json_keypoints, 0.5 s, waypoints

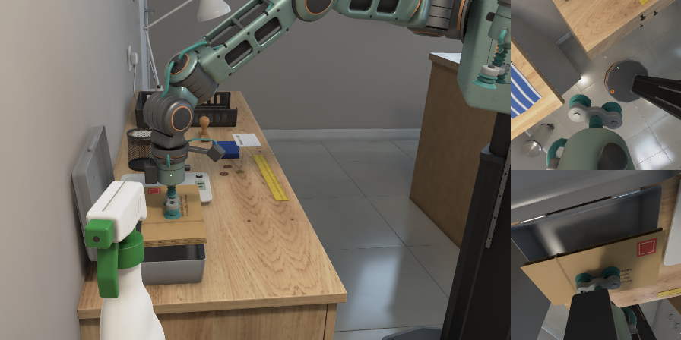R 616 -504 91, -3 -1 -100, -69 -72 3, 0. L 458 -26 389, -1 -16 -99, -100 7 0, 40. Camera 1238 124 535, -76 -53 -38, -59 81 4
{"right": {"points": [619.7, -503.3, 210.8, 623.3, -497.2, 90.6, 609.5, -511.6, 91.1]}, "left": {"points": [458.5, -6.7, 507.8, 427.9, -23.9, 389.2, 487.7, -27.9, 389.5]}}

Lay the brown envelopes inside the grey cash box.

{"right": {"points": [635.1, -517.7, 153.7, 639.6, -511.2, 33.5, 625.9, -525.7, 33.9]}, "left": {"points": [458.3, -6.3, 507.9, 427.6, -23.5, 389.3, 487.4, -27.5, 389.5]}}
